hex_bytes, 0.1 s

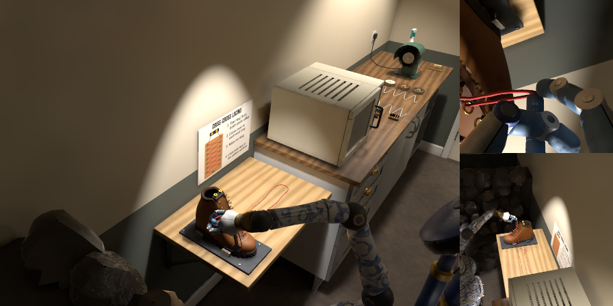R -18 1055 1131, -66 56 50, -73 -64 -26, 14, tips 0 28 100, 8 4 146, -8 3 147. Base. Camera 2038, 3 54 84, 100 -5 0

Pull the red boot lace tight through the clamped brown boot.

80980A807800800800ED3800800800800800800800800800800800800
